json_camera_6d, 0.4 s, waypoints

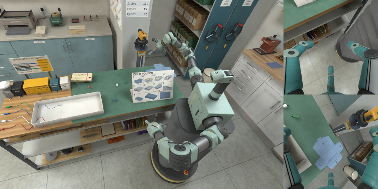R 130 -432 1452, -42 17 89, 68 -59 43, 142, tips 0 -103 132, 89 51 133, -90 52 133. L 86 253 1164, 1 12 99, 95 -32 3, 100, tips 0 58 146, 51 -29 146, -50 -29 147. Base. Camera 1162, 10 -66 -74
{"right": {"position": [0.130, -0.432, 1.452], "rotation": [-0.597, -0.791, -0.133, 0.684, -0.588, 0.431], "gripper": 0.142, "thumb": [0.000, -0.103, 0.132], "index": [0.089, 0.051, 0.133], "middle": [-0.090, 0.052, 0.133]}, "left": {"position": [0.086, 0.253, 1.164], "rotation": [-0.319, -0.940, 0.121, 0.948, -0.318, 0.028], "gripper": 0.100, "thumb": [0.000, 0.058, 0.146], "index": [0.051, -0.029, 0.146], "middle": [-0.050, -0.029, 0.147]}, "base": [0.000, 0.000, 0.000]}

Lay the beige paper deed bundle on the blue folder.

{"right": {"position": [0.129, -0.432, 1.452], "rotation": [-0.599, -0.790, -0.133, 0.680, -0.590, 0.435], "gripper": 0.142, "thumb": [0.000, -0.103, 0.132], "index": [0.089, 0.051, 0.132], "middle": [-0.089, 0.053, 0.132]}, "left": {"position": [0.085, 0.253, 1.165], "rotation": [-0.323, -0.938, 0.123, 0.946, -0.322, 0.027], "gripper": 0.100, "thumb": [0.000, 0.058, 0.147], "index": [0.050, -0.029, 0.146], "middle": [-0.050, -0.029, 0.146]}, "base": [0.106, 0.026, 0.001]}
